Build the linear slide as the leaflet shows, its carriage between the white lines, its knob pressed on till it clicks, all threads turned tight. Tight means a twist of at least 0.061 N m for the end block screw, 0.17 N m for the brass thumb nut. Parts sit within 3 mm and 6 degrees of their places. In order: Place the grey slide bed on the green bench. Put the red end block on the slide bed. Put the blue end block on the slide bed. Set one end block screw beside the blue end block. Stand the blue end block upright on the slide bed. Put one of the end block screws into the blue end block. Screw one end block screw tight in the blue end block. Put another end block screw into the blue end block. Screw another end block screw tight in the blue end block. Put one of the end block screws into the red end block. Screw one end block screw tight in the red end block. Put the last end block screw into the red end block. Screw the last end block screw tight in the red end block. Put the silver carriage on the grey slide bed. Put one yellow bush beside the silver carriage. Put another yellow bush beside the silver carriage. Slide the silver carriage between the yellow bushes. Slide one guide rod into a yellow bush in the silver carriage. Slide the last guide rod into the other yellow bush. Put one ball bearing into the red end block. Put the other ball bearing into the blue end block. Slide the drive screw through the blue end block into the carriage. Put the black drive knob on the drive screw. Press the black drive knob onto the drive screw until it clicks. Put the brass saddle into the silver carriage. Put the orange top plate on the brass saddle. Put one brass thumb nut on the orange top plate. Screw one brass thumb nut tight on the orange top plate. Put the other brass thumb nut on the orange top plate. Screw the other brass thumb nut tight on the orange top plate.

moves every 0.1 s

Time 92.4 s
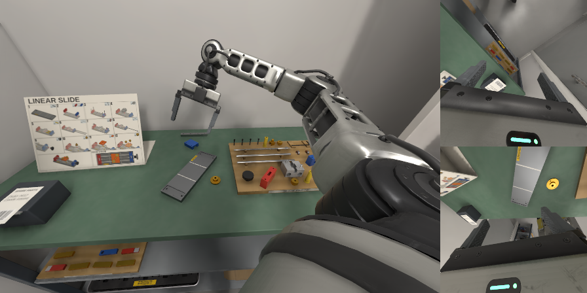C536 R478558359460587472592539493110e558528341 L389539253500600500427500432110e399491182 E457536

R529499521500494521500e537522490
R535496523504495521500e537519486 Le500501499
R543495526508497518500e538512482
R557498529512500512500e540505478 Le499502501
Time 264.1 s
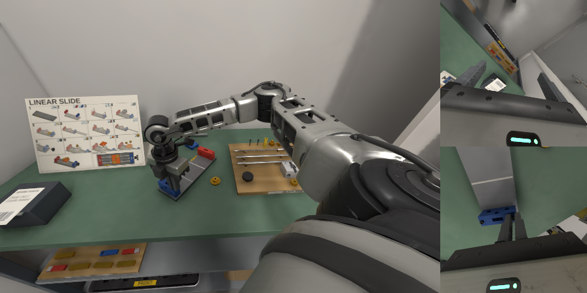C536 R464599330500600500590500456007e533532343 L389540253500600500427500432110e399491182 E457536

R499501500500545500500
R499501500500522500500
hold
hold
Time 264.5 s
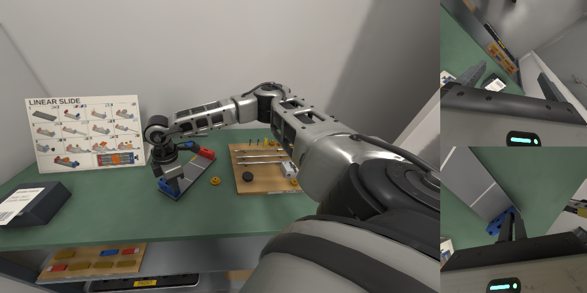C536 R463599330500600500556500417007e533532343 L389540253500600500427500431110e399491182 E457536

R500501501500501500500
hold
R500500500500500500500
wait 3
R500500500500500500510
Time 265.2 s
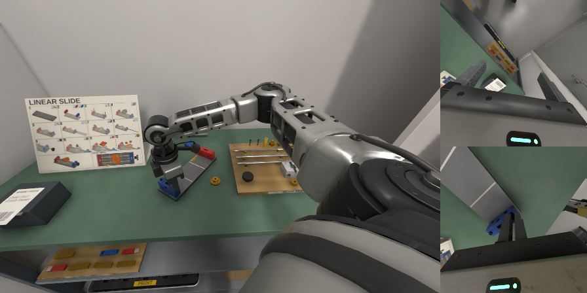C536 R464599330500600500556500417007e533532343 L389540253500600500427500431110e399491182 E457536

R500500500500500500508
hold
hold
R500500500500491500500
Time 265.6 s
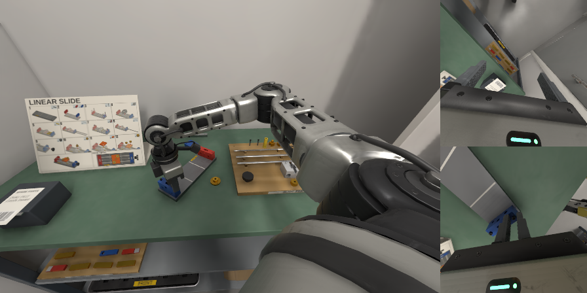C536 R464599330500600500556500417015e533532343 L389540253500600500427500431110e399491182 E457536

R500501500500469500500
R500501500500450500500
R499501500500442500500
R499501500500441500500
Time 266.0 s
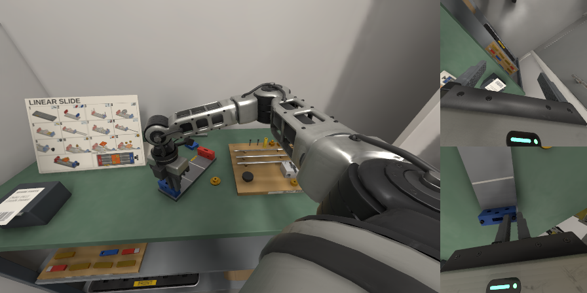C536 R463599330500600500594500467015e533533343 L389540253500600500427500431110e399491182 E457536

R500501499500441500500e501498500
R500501499500442500500
R500501500500442500500
R501501500499441500500
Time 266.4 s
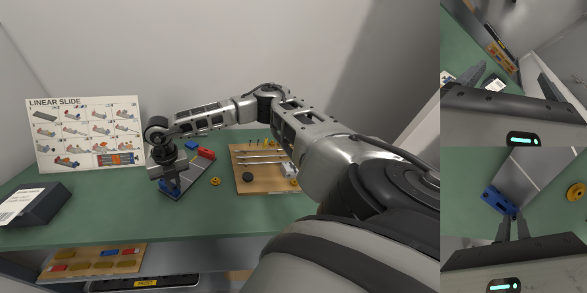C536 R463600330500600500585500552015e533533343 L389540253500600500427500431110e399491182 E457536

R501501500500441500500
R500501500500451500485e499497500 Le501500500
R499501500500473500500
hold
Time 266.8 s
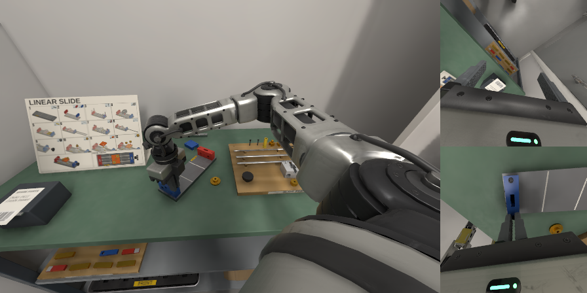C536 R464599330501600500534500594007e533532343 L389540253500600500427500431110e399491182 E457536

hold
R499501500500510501500
R499501500500532500500
R499501500500551500500
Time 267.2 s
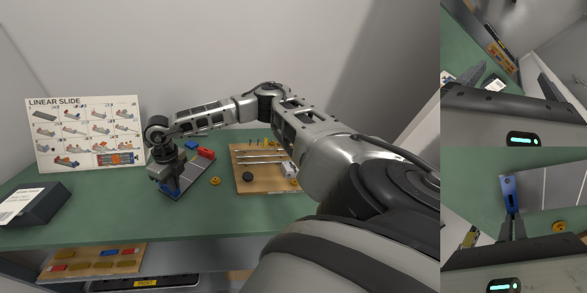C536 R464599330500600500552500586007e533532343 L389540253500600500427500431110e399491182 E457536

R499501500500559500500
R500501500500560500500
R500501500500560500500e501499500
R499501500500560500500
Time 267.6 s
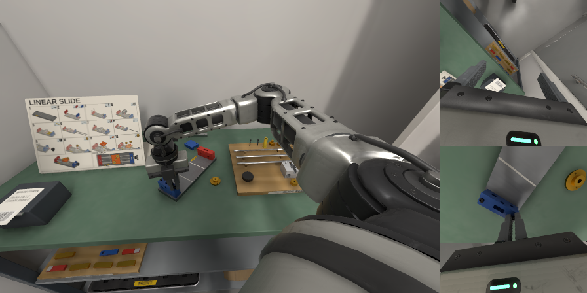C536 R464599330500600500599500515007e533533343 L389540253500600500427500432110e399491182 E457536

R499501500500560500500
R499501500500560500500
R499501500500560500500e500498500 Le501500500
R499501501500550500500
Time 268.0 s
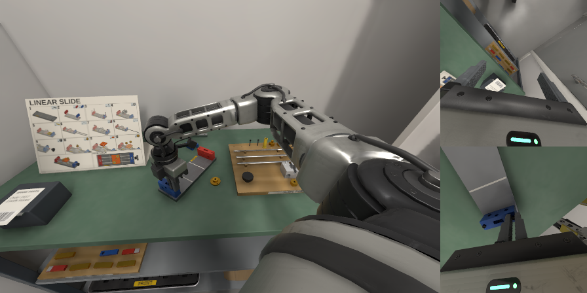C536 R463599330500600500574500432007e533533343 L389540253500600500427500431110e399491182 E457536

R500501501500527500500
hold
R500501501500501500500
hold
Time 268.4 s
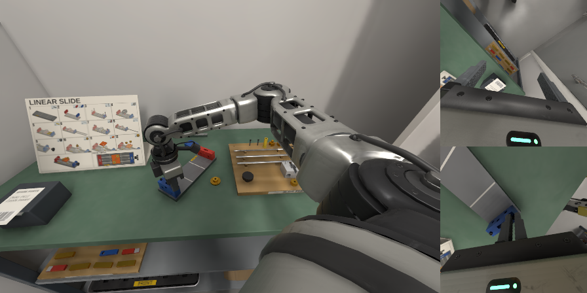C536 R463599330500600500555500417007e533532343 L389540253500600500427500431110e399490182 E457536

R500501501500500500510
R500501501500500500508
hold
hold
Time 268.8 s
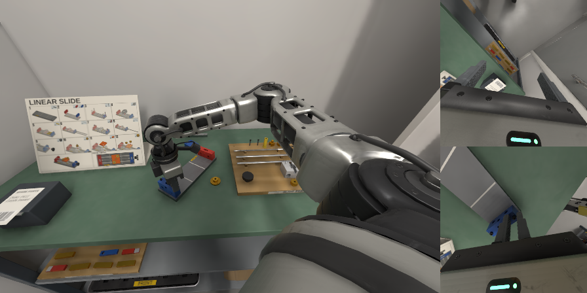C536 R463599330500600500555500417015e533532343 L389540253500600500427500431110e399490182 E457536

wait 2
R500496500
R502491502500501500513
R512486512500504500500
R525485523500508500500
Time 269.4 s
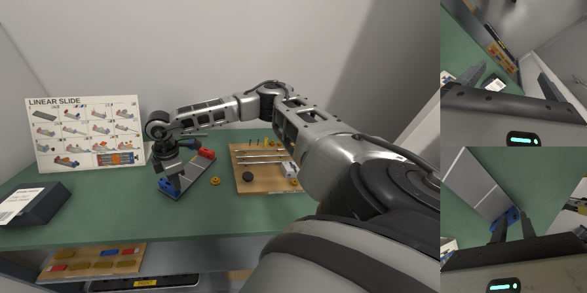C536 R466596332500600500553500415028e536531343 L389540253500600500427500431110e399490182 E457536

R534488532500511500500
R538493537500513500500
R539495538500513500500
R540496538500513500500
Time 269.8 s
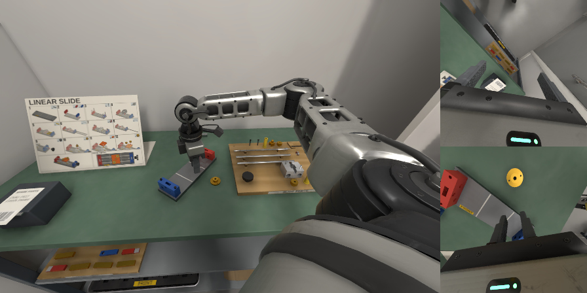C536 R481592347500600500536500407028e553530342 L389540253500600500427500431110e399490182 E457536

R540497539500513500500
R540498539501513500500e527499492
R540499538501513499500e523497492
R539499538500513500500
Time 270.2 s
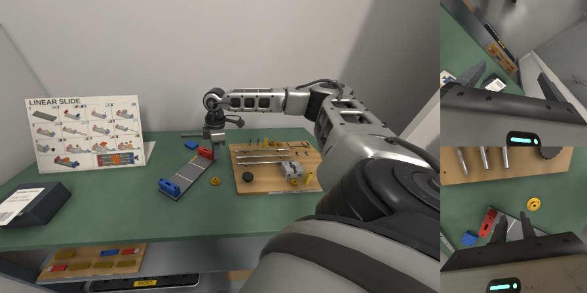C536 R497591362500600500520500402028e566530339 L389540253500600500427500431110e399491182 E457536

R539499539500513500500
R540499539500513499500
R540500539501513499500
R540500538501513500500
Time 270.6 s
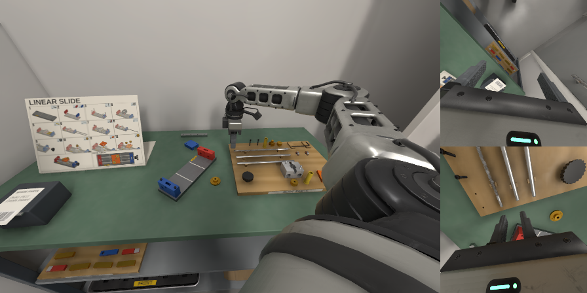C536 R517591381500600500497500400028e572531336 L389540253500600500427500431110e399490182 E457536

R540501538500513500500
R540503538500513500500
R536505535501512500500
R530506530501511500500
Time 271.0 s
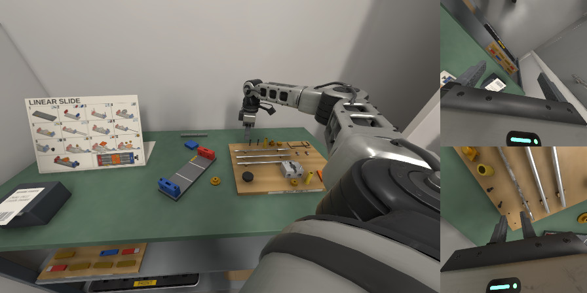C536 R534592398499600500478499402028e572532336 L389540253500600500427500431110e399490182 E457536

R517505518
R505502506501502499500
hold
hold
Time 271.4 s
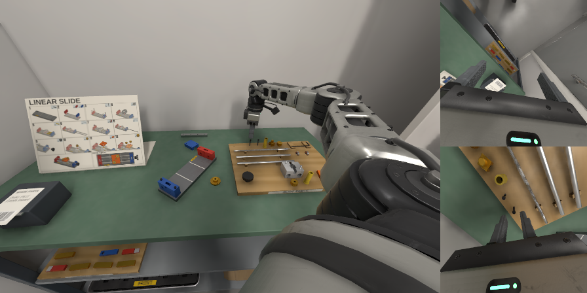C536 R538593402500600500472500404028e570533337 L389540253500600500427500431110e399490182 E457536

R499510500
R499519499
R500518499
R500512500
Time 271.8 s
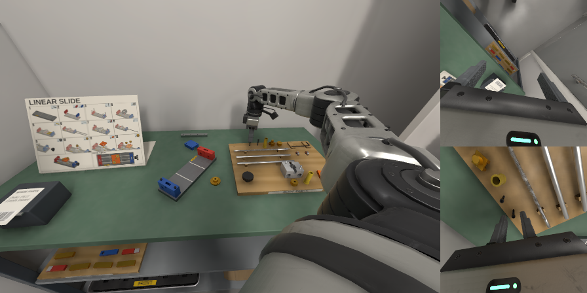C536 R538599402500600500472500404028e570534337 L389540253500600500427500431110e399490182 E457536

R500506500
hold
hold
R500500500499500500472
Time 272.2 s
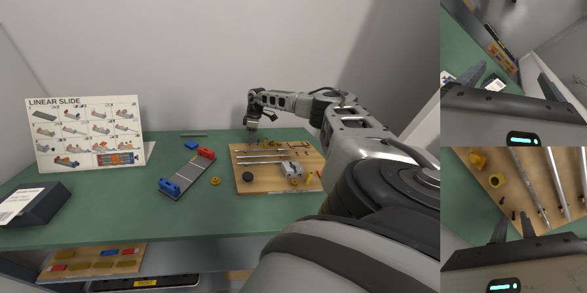C536 R538600402500600500472500404028e569535338 L389540253500600500427500431110e399490182 E457536

hold
R499500500500500500500
hold
hold
hold
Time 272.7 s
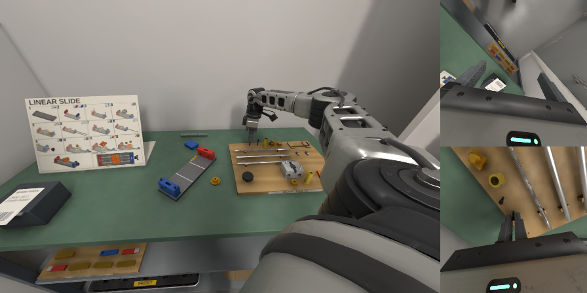C536 R538600402500600500472500404007e569535338 L389540253500600500427500431110e399490182 E457536

R500494500
R499487500500499500500
R495480497500494500500
R488477493500487500500e503490499 Le500500501
